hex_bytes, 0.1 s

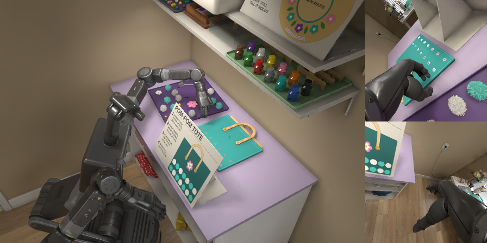R -156 1016 620, 0 100 0, 100 0 -6, 96, tips 15 -12 123, 21 106 124, 4 106 125, -13 107 122, -28 104 102. L 78 1188 1341, 2 100 2, -30 -1 95, 26, tips 15 -27 124, 23 -67 125, 6 -67 125, -10 -40 66, -21 -39 60. Base. Camera 2060, -2 68 73, 100 3 0

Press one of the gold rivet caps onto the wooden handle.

8008008008008008000008008008008008008008008008008008008008008008008F58A87FC7EE80C8E4BA1800800800800800800800800800800800800800800800800800800
